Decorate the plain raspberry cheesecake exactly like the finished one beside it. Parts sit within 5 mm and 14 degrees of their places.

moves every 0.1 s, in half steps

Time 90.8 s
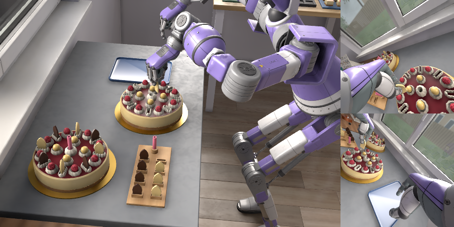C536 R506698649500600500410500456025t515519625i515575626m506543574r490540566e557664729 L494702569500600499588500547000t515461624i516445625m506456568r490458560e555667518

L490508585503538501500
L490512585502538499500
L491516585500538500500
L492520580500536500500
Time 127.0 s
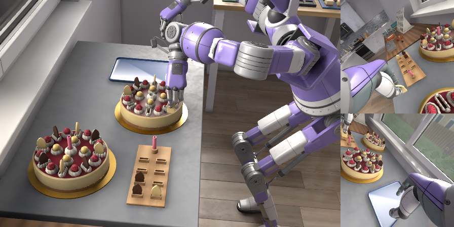C536 R506699649500600500410500456025t515519625i515575626m506543574r490540566e557665729 L508705544500600500502500600000t515462624i517446626m506456567r490459560e561648517

L514500606e457468568
L514506606502498499500e458468576
L514512599500498500500e460484571
L511520586500498500500e465494565
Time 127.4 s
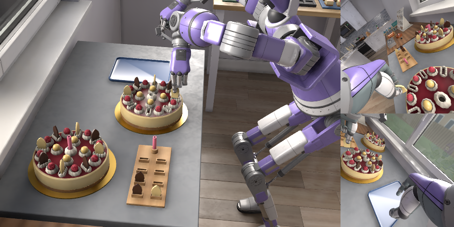C536 R506698650500600500410500456025t515519625i515575626m506543574r490540566e557665729 L511706567499600499500501600000t515462624i517446626m506456567r490459560e552642533

L509528563502498499500e476490556
L505518530502498499500e491488531
Lt502495499
hold
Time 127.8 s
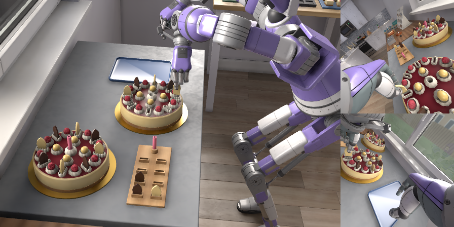C536 R506698650500600500410500456025t515519625i515575626m506543574r490540566e557665729 L512710576500600500498500600000t515462624i517446626m506456567r490459560e549640541

hold
hold
hold
L500502500500504500500
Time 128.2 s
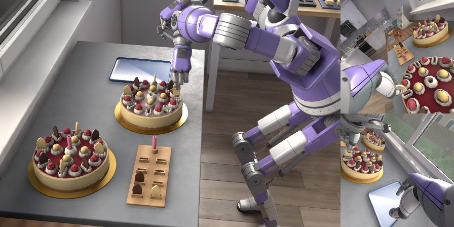C536 R506698650500600500410500456025t515519625i515575626m506543574r490540566e557665729 L512710575500600500499500600000t516462625i517446626m506456567r490459560e549641541

L498506501500508500500
L499510503500508500500
L501510502
L500510500500502500500
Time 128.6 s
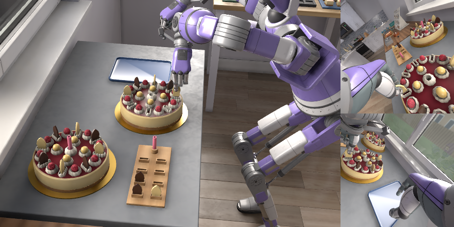C536 R506698650500600500410500456025t515519625i515575626m506543574r490540566e557665729 L512712576500600500503500600000t516462625i517446626m506456567r490459560e548641540

L500510500
L500510500
L500510500
L500510500
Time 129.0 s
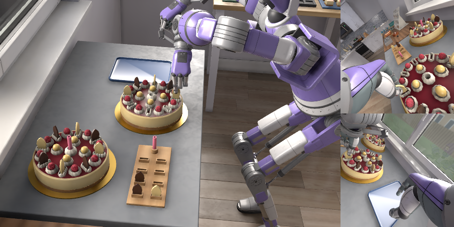C536 R506698650500600500410500456025t515519625i515575626m506543574r490540566e557665729 L512714576500600500504500600000t516462625i517446626m506456567r490459560e548642540

L500508500
L500508500
L500510500
L500508500
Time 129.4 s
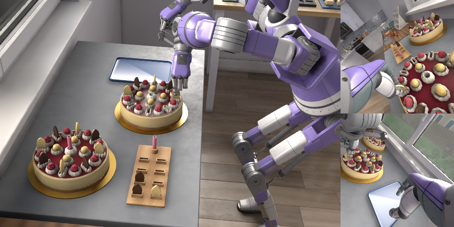C536 R506698649500600500410500456025t515519625i515575626m506543574r490540566e557665729 L512716576500600500504500600000t516462625i517446626m506456567r490459560e547644540

hold
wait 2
L500502500t500497499i500503499
Lt499500500i500501500
Lt500501500i500499500
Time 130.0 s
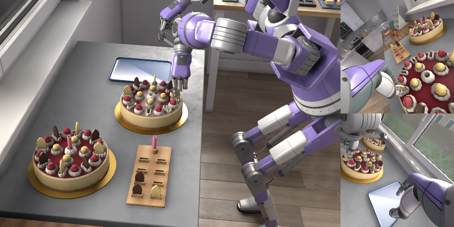C536 R506698649500600500410500456025t515519625i515575626m506543574r490540566e557665729 L512717576500600500504500600000t515462625i517445626m506456567r490459560e547644540

Lt500502500i500498500
Lt501502500i500498500
L500496500t501503500i500497500
L499472498t500508500i499492500m500500502r500501502
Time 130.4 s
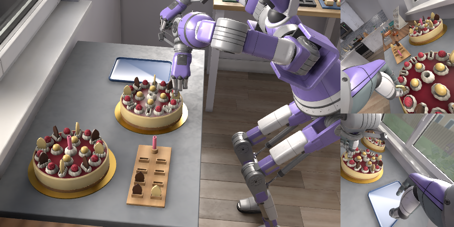C536 R506698649500600500410500456025t515519625i515575626m506543574r490540566e557665729 L512716576500600500504500600001t516466625i517442626m506456567r490459560e547644540

L496448491t500508500i499490500m500499503r500501504
L489448459m500499504r500501505e528474472
L478464425t500503500i499496500m500500502e534484453
L473480406m500500502r500500502e536498442
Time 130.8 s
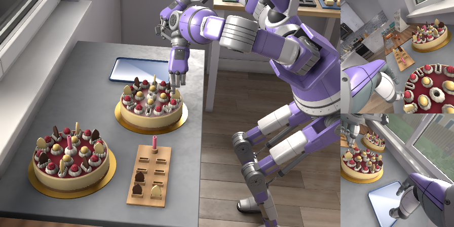C536 R506698650500600500410500456025t515519625i515575626m506543574r490540566e557665729 L509706564500600500504500600013t516473625i515433626m506456571r490460565e553639534

L471494402500502500500m500500502
L471502402
L471506400m500500502
L472510399e527516460
